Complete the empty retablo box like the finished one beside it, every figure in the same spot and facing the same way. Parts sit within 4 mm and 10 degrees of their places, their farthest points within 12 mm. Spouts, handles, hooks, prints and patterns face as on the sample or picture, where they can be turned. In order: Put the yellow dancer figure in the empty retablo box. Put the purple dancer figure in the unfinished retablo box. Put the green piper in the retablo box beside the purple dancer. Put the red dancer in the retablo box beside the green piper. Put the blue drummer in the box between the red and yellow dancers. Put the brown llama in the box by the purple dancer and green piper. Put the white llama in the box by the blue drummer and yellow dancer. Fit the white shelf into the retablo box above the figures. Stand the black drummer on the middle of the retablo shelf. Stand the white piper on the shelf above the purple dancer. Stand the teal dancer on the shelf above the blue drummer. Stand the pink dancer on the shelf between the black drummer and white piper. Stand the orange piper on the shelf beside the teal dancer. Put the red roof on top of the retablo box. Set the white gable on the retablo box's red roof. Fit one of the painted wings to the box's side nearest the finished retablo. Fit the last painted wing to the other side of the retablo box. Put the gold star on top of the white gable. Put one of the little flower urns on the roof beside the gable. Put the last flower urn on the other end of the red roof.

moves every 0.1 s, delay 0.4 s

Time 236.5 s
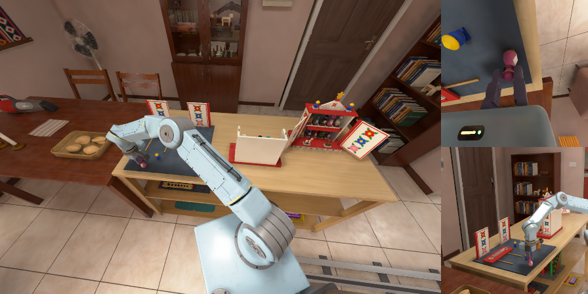C549 R392663362501600499482499402015e465584340 E481549

R500498500
R500495500
R500490500
R500487500
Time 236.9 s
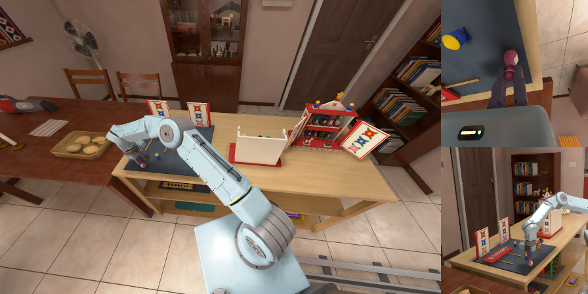C549 R392663362501600499482499402013e465584340 E481549

R500488500
R500492500
R500496500
R500498500
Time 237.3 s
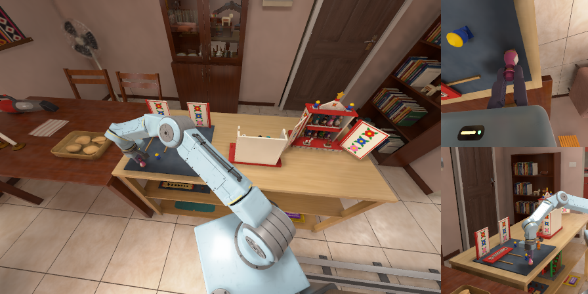C549 R392660362501600499482499402013e466583340 E481549

hold
hold
R500496500500502500500
R501491500500505500500
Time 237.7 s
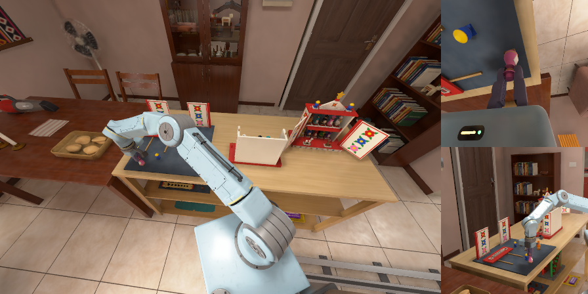C549 R392657362501600499482499402013e466581339 E481549

R505482501500508500500e509489502
R510476501500511500500e513481501
R517468503500514500500e518472499
R523463502500517500500e522466498
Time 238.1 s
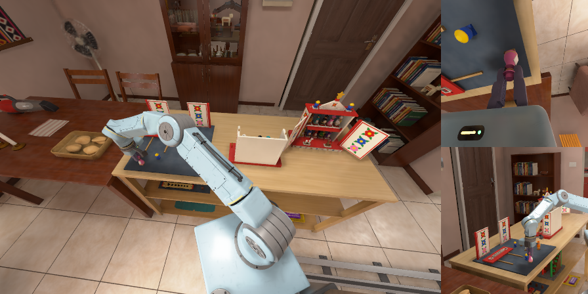C549 R392656362501600499480499402013e466581339 E481549

R528461504500518500500e527464497
R530460504500518500500e528465495
R531460504500518500500e529466493
R532460504500518500500e529467492
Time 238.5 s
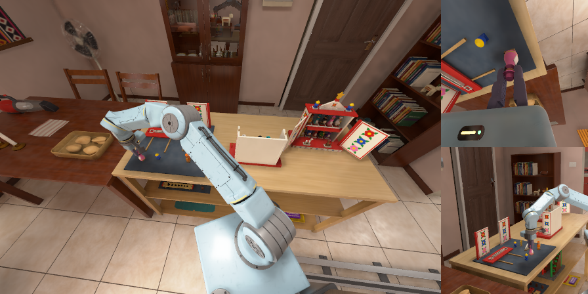C549 R398645363500600499462499407013e471573339 E481549

R533461504500518499500
R533463504500518499500
R533465504500518500500
R533467504500518500500
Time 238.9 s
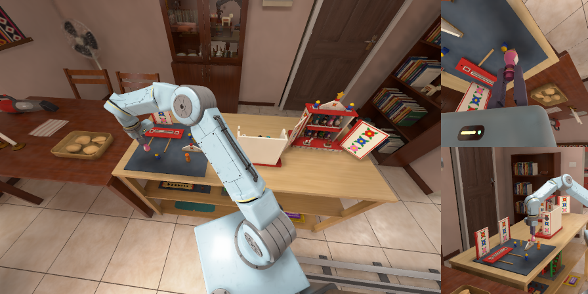C549 R411627365500600500438499422013e484557337 E481549

R533470504500518500500
R534472504500518500500
R534474505500518500500
R535476505499518500500
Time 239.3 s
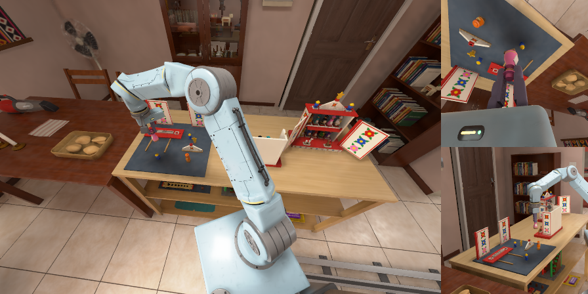C549 R426611367500600500419500442013e496543332 E481549

R535478504499518500500
R535479505500519499500
R535481504500518499500
R535483504500518500500
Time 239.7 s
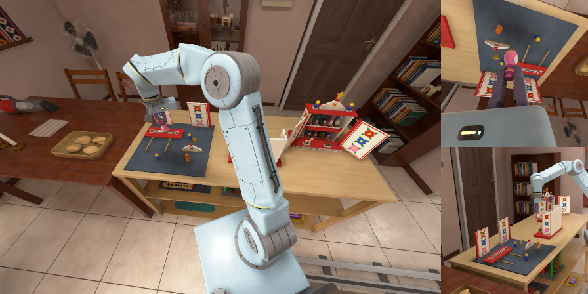C549 R441599369500600500406500467013e507534325 E481549

R536485504500518500500
R536487505500518500500
R535489505500518500500
R535490505500518500500
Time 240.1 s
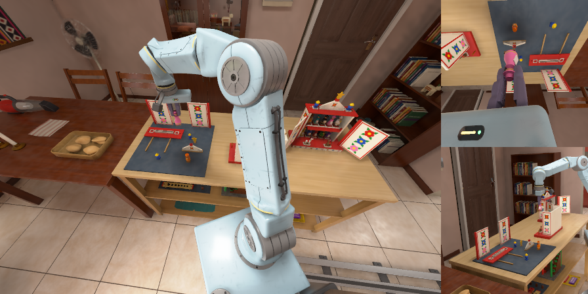C549 R456590371500600500400500494013e516528318 E481549

R535491504500518500500
R535494504500518500500
R535496504500518499500
R535498504499518499500
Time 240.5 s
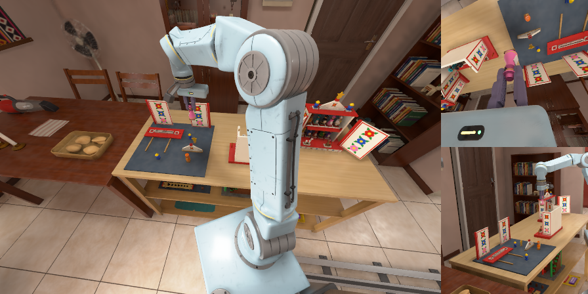C549 R472584373500600500403500522013e522523311 E481549

R536500505500518500500
R537503505500518500500
R536507504500518500500
R536510505500518500500
